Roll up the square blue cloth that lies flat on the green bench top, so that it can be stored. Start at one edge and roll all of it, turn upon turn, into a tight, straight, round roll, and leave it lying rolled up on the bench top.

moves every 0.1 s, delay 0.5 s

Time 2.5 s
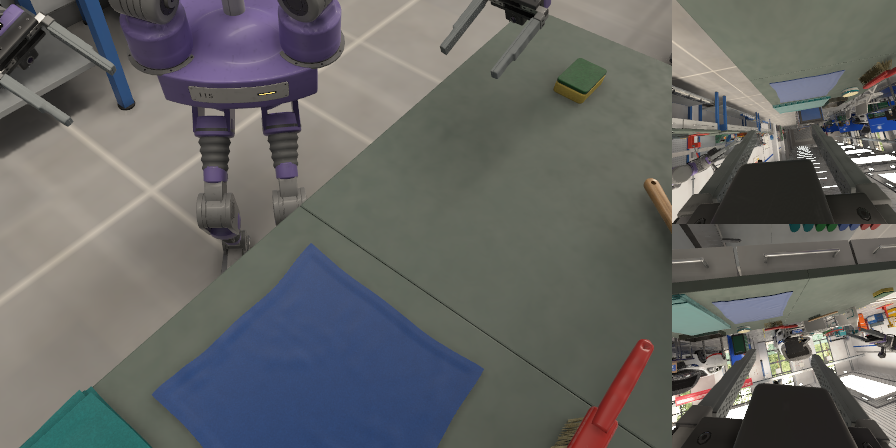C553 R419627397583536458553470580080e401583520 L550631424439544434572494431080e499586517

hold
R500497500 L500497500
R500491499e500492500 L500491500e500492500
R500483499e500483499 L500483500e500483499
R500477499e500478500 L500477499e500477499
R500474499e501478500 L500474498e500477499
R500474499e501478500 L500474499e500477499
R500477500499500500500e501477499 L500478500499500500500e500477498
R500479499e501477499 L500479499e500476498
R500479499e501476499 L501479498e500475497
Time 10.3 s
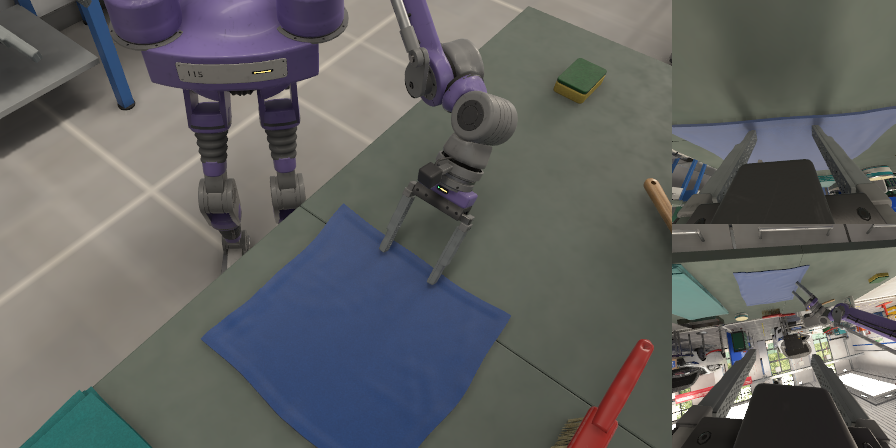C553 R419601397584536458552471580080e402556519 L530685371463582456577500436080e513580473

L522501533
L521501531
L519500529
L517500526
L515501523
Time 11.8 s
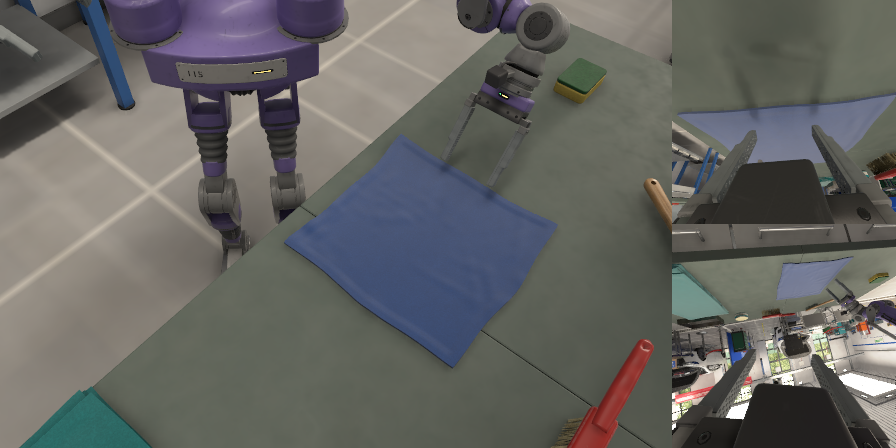C553 R419601398584536458552471580080e402556519 L557678413463582456576500436080e519570493

R540535495487496523495 L483490513500500499494
R543539495486494526500 L481490514500500499500
R544542494486493528495 L480491514500500499494
R545544494487491530500 L480492515501500498500
R545545494488489532494 L481493515501500498495
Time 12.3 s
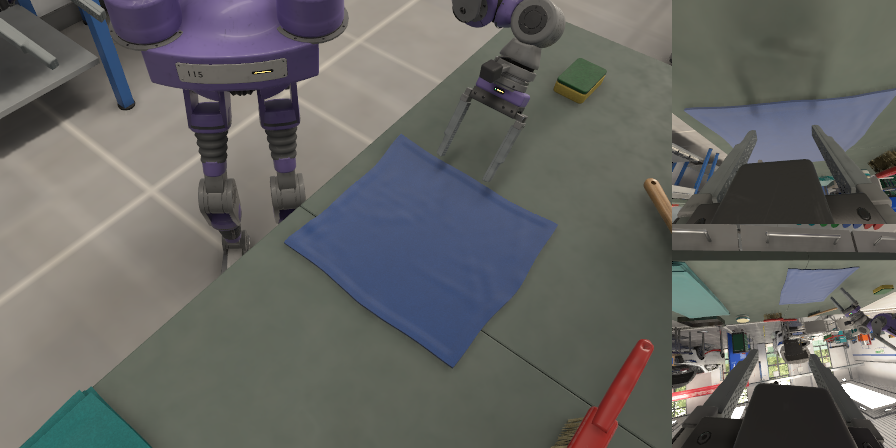C553 R425606396580541457554481582073e402556520 L554676414464582456576499436074e516567495

R544545494489487534500 L481495514
R543545494490485534494 L481498513500500499494
R540545494493483534500 L482501512500500498500
R536544495495482534495 L484503512500500498494
R532542495498482534500 L486505511501500498500
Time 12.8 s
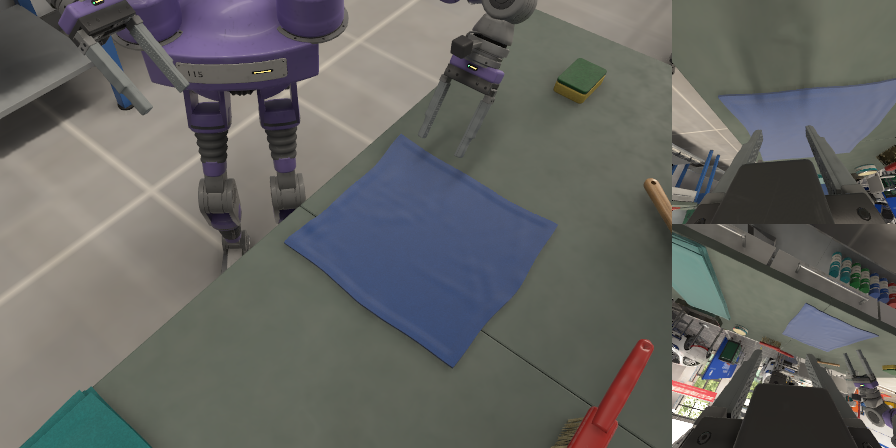C553 R448627394560564452541526587063e399556521 L544671422466584457576497436062e506561503

R529540496500482533495 L487508510501500499496
R526538496502482530500 L488510508500500499500
R523535497504483528496 L490511507500500499496
R519531498505484526500 L492511506500500498500
R515528498506485523497 L494511505501500498497
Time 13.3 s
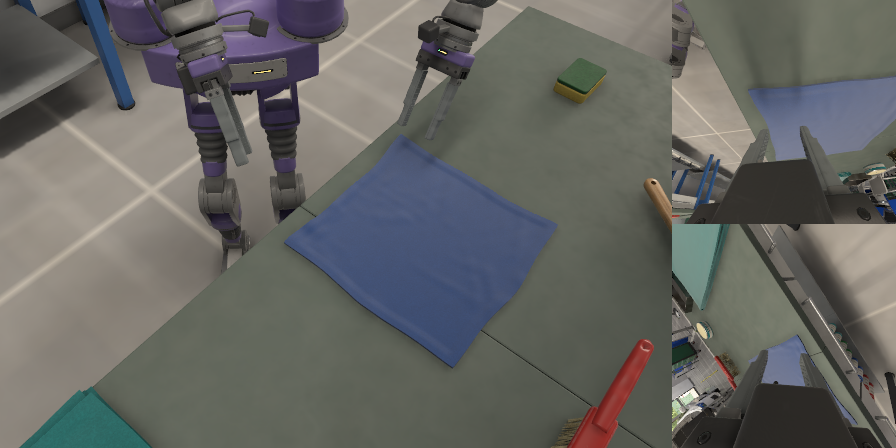C553 R470652391527584453489552585046e406558501 L534670429469585457577495436045e497558511

R512524498506487519500 L494511504
R509519498506490516500 L495510503
R505511500504494510500 L498506502
hold
hold
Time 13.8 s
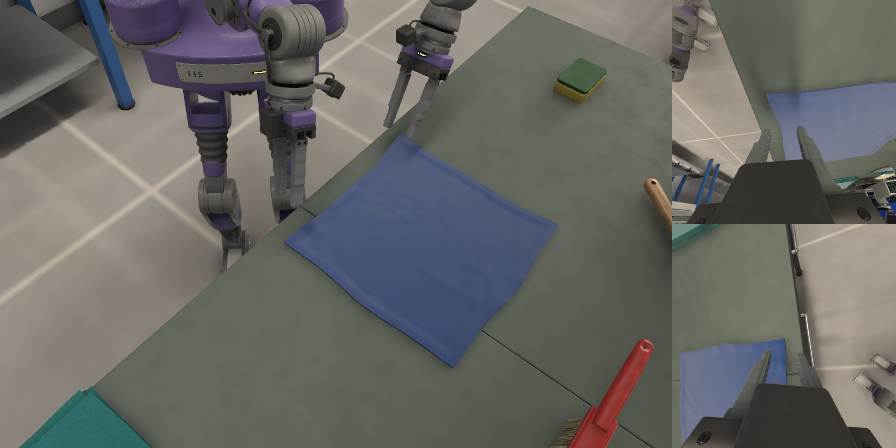C553 R484671389493591459439528574037e427570482 L528676433472586457576493436037e495557512

hold
R501508499501500501500 L498508501501500501500
R501515499502499502500 L498515502502500502500
R501515499502499501500 L499515501502500502500
R500511499501500500500 L500510501
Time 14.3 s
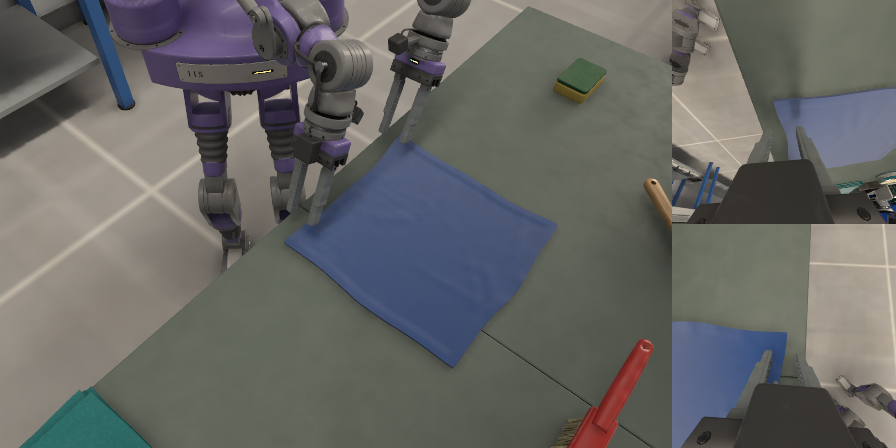C553 R488680388477590464424506564034e437579475 L527680434472586458576493436034e497558510

R500508500 L499507501
R500506500500500500492 L500505500500500500491
R501503499 L501503499
R502503498500500500483 L502503498500500500485
R503503498 L503503497
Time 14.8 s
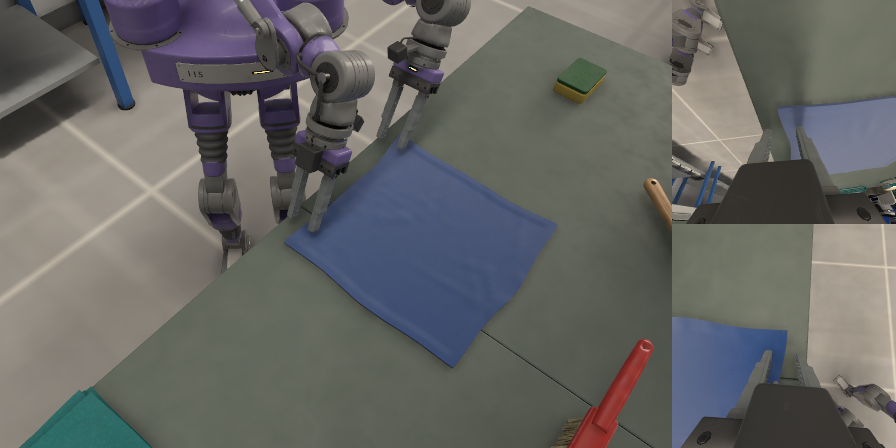C553 R488684388476591465423504564034e439581474 L526684435471587460576496436034e500559506

R503503498501500500491 L503503497501500500491
R503503497 L503503497
R503503496501500500495 L503503497501500500495
R504503496 L504503496
R503504496 L504503496
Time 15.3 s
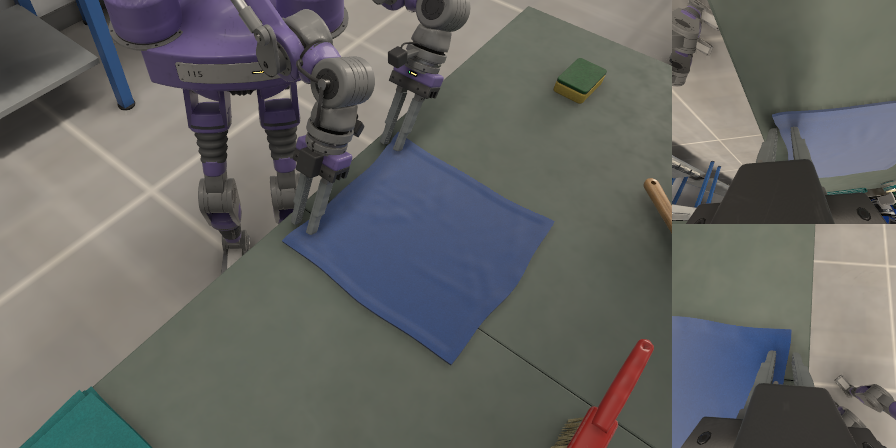C553 R489686388476591465423505564017e440582473 L526686435471586459577495436017e502560504

hold
R502503498500500500500
hold
hold
R496500502501500501500 L496500503502500501500
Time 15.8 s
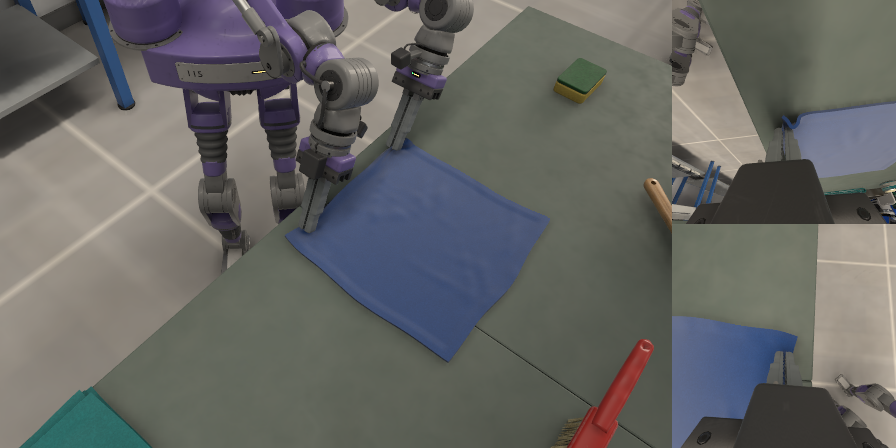C553 R490686387476591465423504564002e441583472 L527686434470586459577496436003e503561504

R490496507503500503500 L491496508503500503500
R485495511 L486495511
R485495512 L485495512501500501500
R492494507503500504500 L492494507503500504500
R502491498506500508500 L502491499506500507500
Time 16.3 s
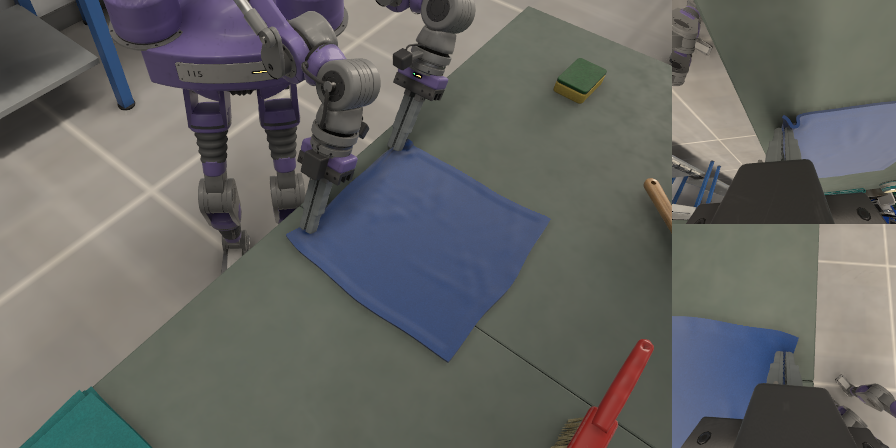C553 R490686387476591465423504564002e441584472 L528686433470586459577496436003e503561503

R511489491508500510500 L511489491509500510500
R514489487509500510500 L515489487509500511500
R517494485508500509500 L519494484508500509500
R520502483506500508500 L522502482506501507500
R518511485503500505500 L519510484504500505500
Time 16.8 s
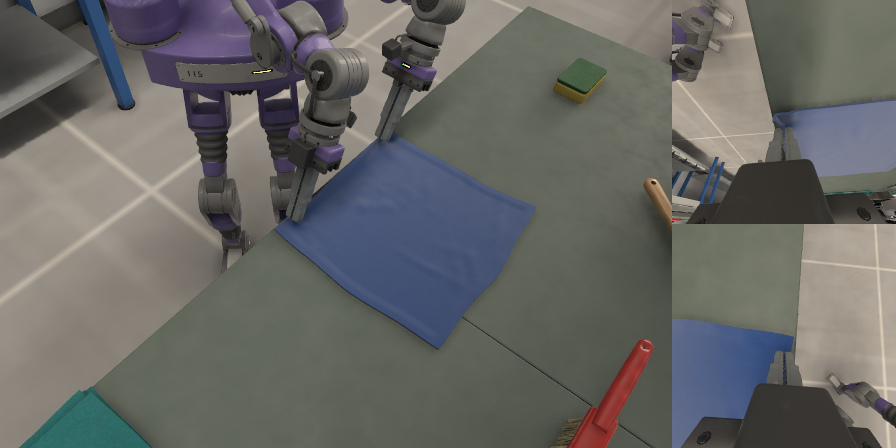C553 R484683392472591469423498564002e438580474 L522683438467587463577502436003e499559508

R513516489501500502510 L514515489501500502510
R507511494499500499507 L507511495499500499507
R503503498498500498516 L502503498499500498515
R501500499498500498500 L501500499499500498500
R502499499498500498522 L502499498498500498520
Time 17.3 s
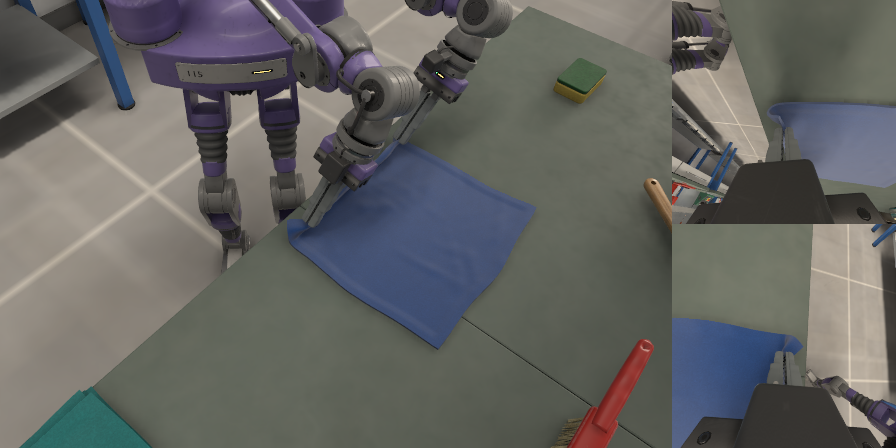C553 R492679385457588482425476562002e449597466 L531679431452584475574524437003e508563499

R504496497498500497500 L504496497498500497500
R505491497497500496505 L504491497497500496500
R502482498495500494500 L502482498495500494500
R500477500494500493500 L501477500494500493500
R499483501496500495500 L499483501496500495500
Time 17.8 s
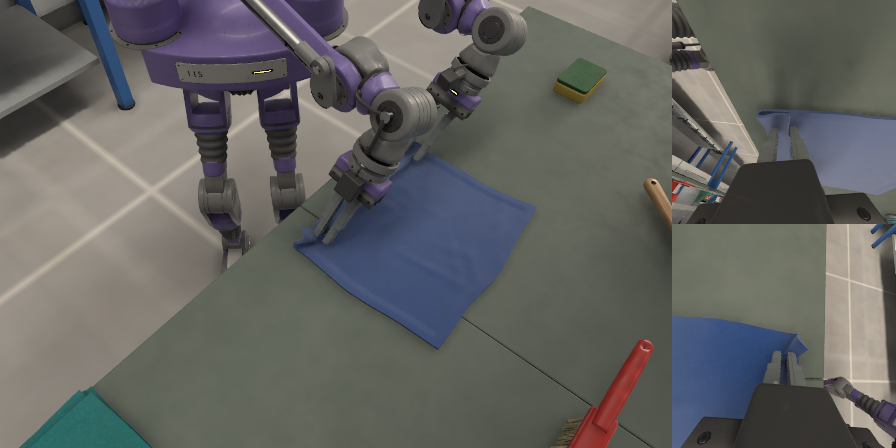C553 R496684381457588481426477563013e452604463 L535684428452584475574524437018e513567494

R500494500 L500494500498500498500
hold
L501501499
hold
R499499501500499500504 L498500501500500499505
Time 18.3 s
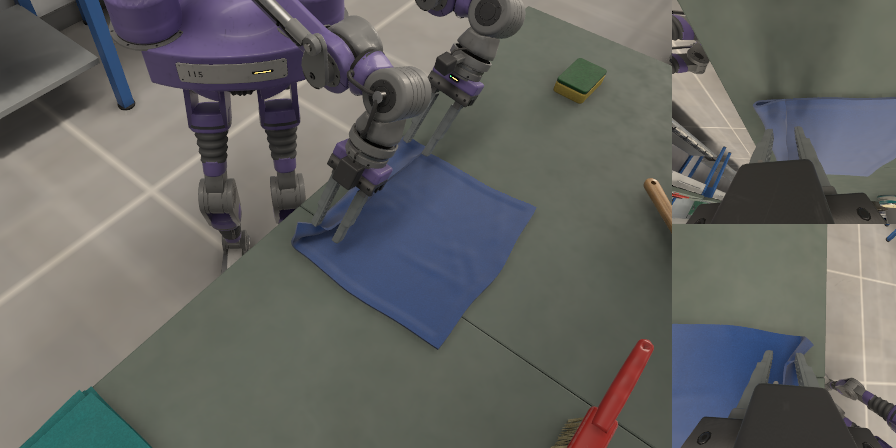C553 R498677380465590475424488564032e448595466 L536677426460586469576513436030e507562501

R498497504502493499500 L496497501498505495500
R497494508504487498509 L492494502495511490510
R496493512505481497500 L487492503494517485500
R495492514506477496506 L485492503494520482517
R494493514506474496500 L485494503494523479500
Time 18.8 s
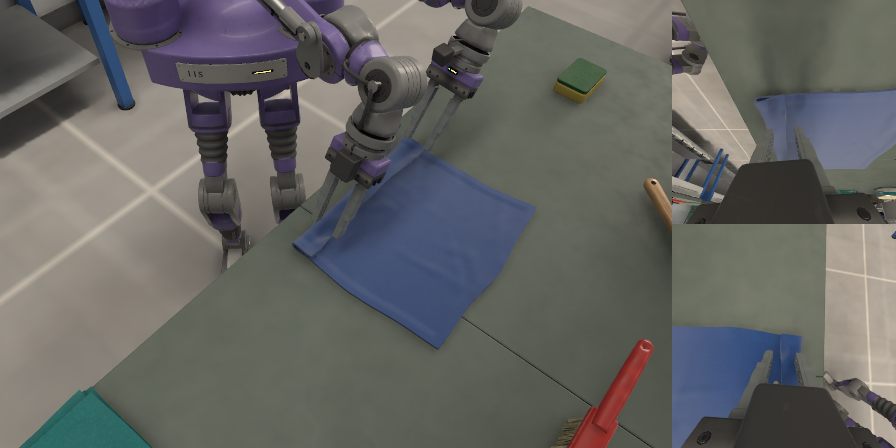C553 R498675380466590474424490564032e447594467 L536675426461586467576510436030e505561502

R494495514506472496506 L485495503495525478506
R495497514505470496500 L484497503496527477500
R495499514504468495507 L485499503497528476507
R496502513502467495500 L486502503499529476500
R496505512501468495506 L488505502501529476506
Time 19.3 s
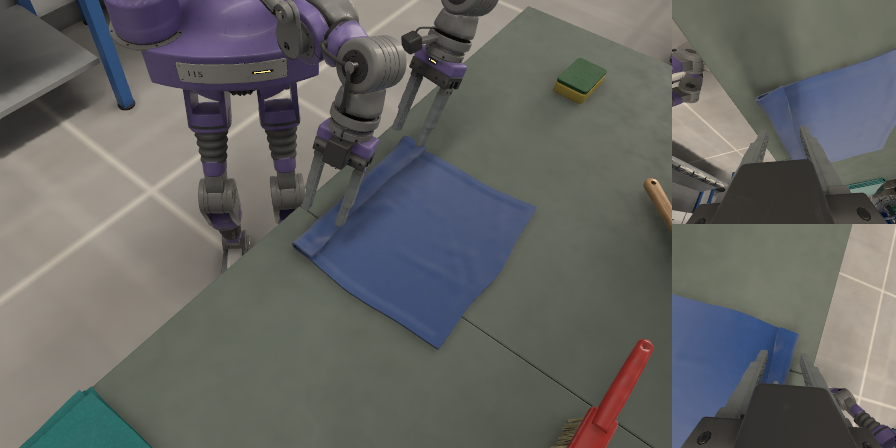C553 R496672385477593473409489541047e441584472 L531672427472591468560490420047e497558509

R496507510499469496500 L490508502503529477500
R496509509498469496505 L491510501505527479505
R497511508497471496500 L492511501506525480500
R498512506497474496504 L493512501506523482504
R499512504496478496500 L495512501507520485500
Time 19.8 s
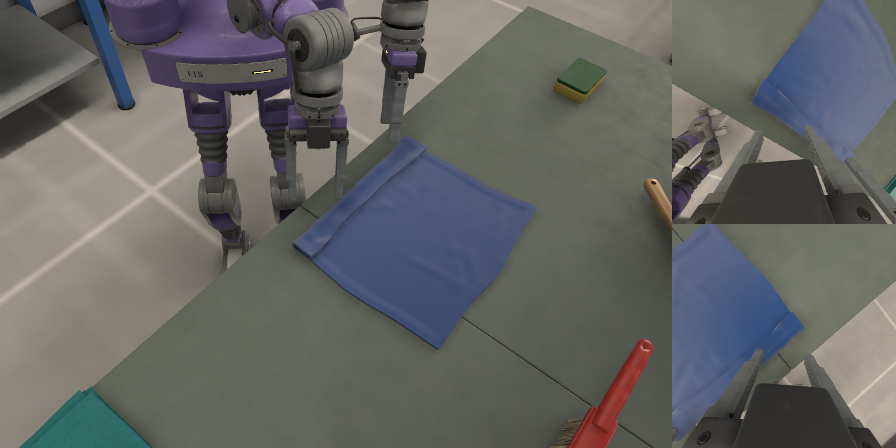C553 R493671392500596473401496485060e430572479 L523671429498595470504470405060e487556521

R499511503496482497500 L497510501506516488500
R499507502498489498500 L498506501504510492500
hold
L500501500
hold
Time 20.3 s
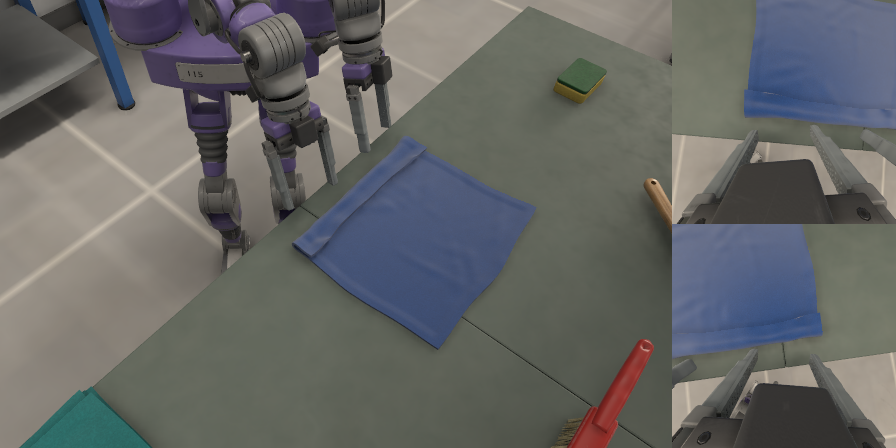C553 R492676397522595476424501436075e424568482 L519676430521594474449488415075e488556521

R500501500500500501500 L500501499
R501509499502500503500 L502508498502499503500
R502517498504500506500 L504516497504499506500
R503517498 L504517497504499505500
R503512498501500502500 L503512497
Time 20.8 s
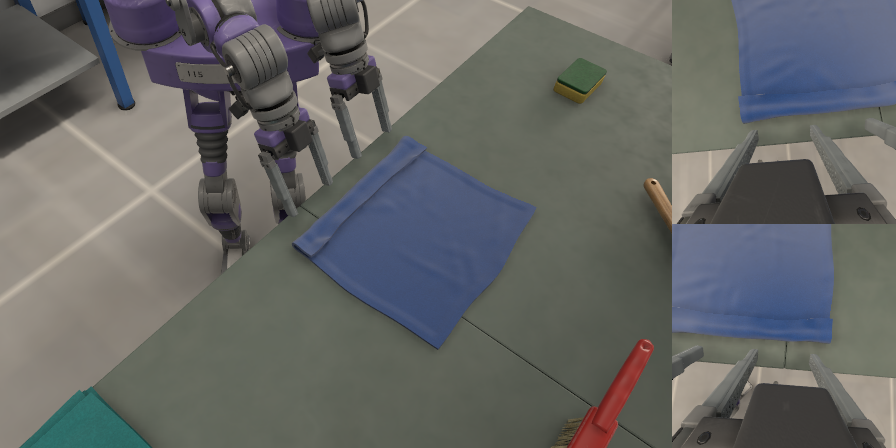C553 R491679398529593477436501423075e423568481 L518679430529593476435500424075e488556517

R505506496 L505506496
R509501492 L509502493
R511497491499500499500 L511497491499500499500
R510494492497500497500 L510494491498500498500
R509492493496501495500 L508492493496500495500
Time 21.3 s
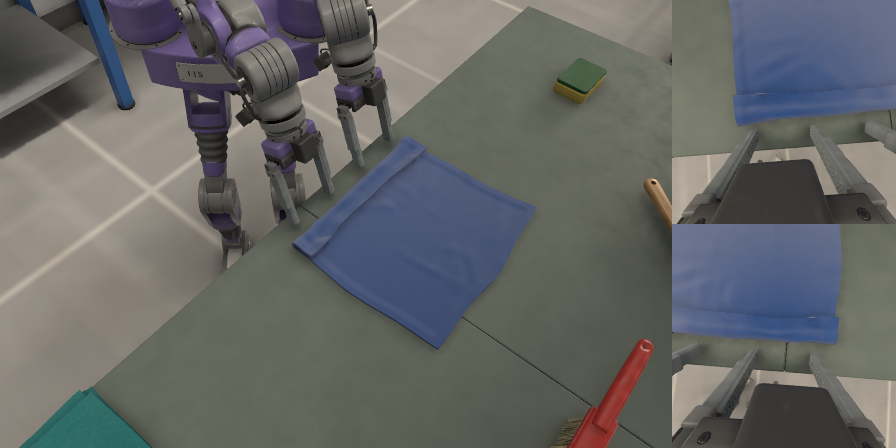C553 R492685397524595480436500423075e426572477 L519685429524595480436500423075e490558509

R509491492495501493500 L509491493494500493500
R510492491493500492500 L510492491493500492500
R511494490492500492500 L512494489493500492500
R513497489492500491500 L513497489492500491500
R514499488493500491500 L514498489492500491500
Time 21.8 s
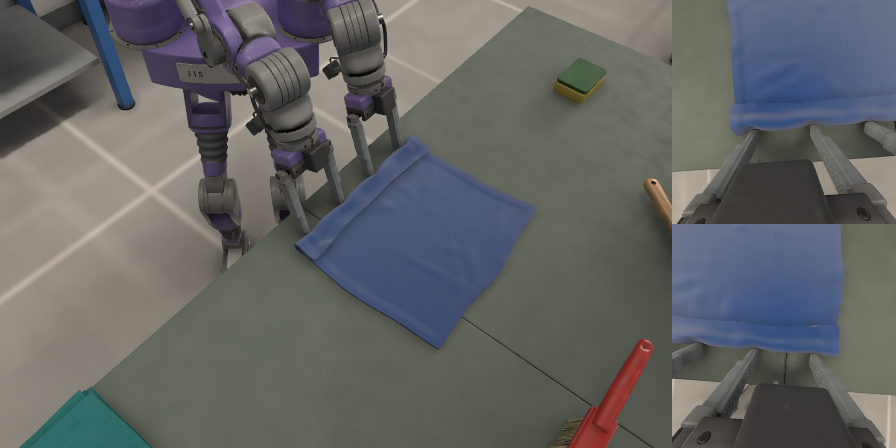C553 R497685393525594478436499423075e428574475 L523685425525595479436500423075e491559506

R513499488494500492500 L513499489494500492500
R512500489495500494500 L512499490496500494500
R508501494497500496500 L505495496499500499500
R503502498 L496490504503500504500
L484494514506500507500
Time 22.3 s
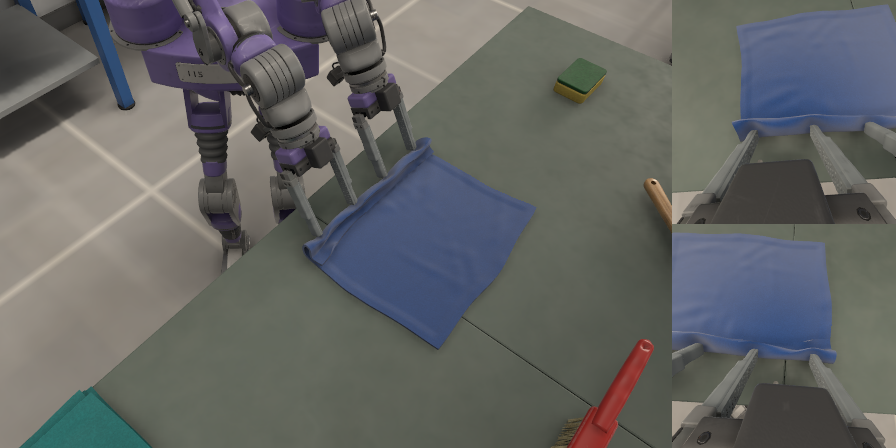C553 R502681389538587467435499424075e427573476 L529681420538587468436499423075e491559506

L475502521507500509500
L479511517508500510500
R500499500 L490517508509500510500
R497495502502500503500 L501516499506500507500
R492489507504500506500 L508512494
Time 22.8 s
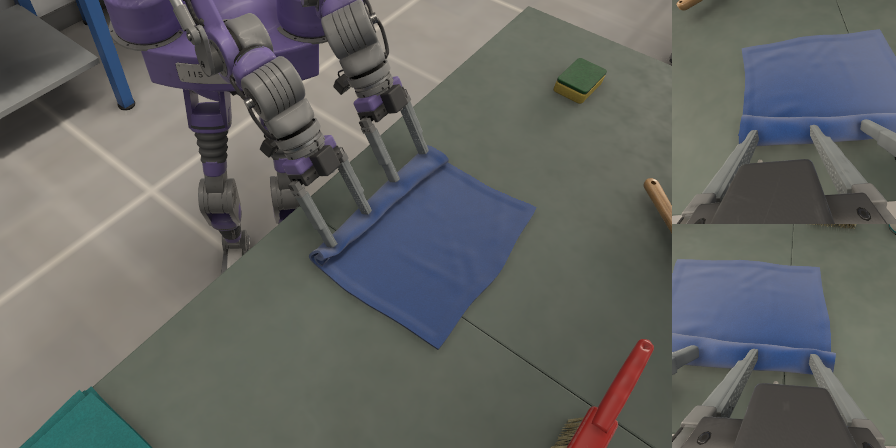C553 R507682384546580461435500424075e429575474 L533679417543583464436500423075e491559506

R481492517506500508500 L506506495
R471501525508500508500
R475510520508500509500 L500500500
R488516510508500510500
R502516500506500507500
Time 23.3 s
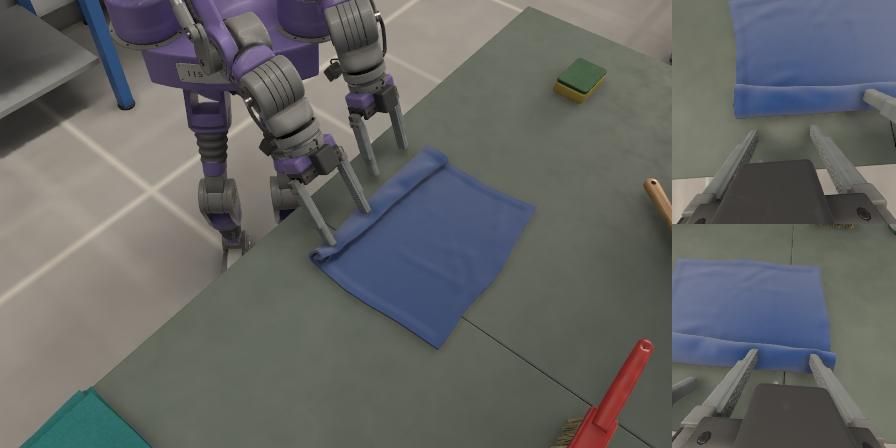C553 R507681385544581462435500424075e428575474 L525684423529593476436500423075e491559506

R509513493503500503500
R507507494
hold
hold
hold
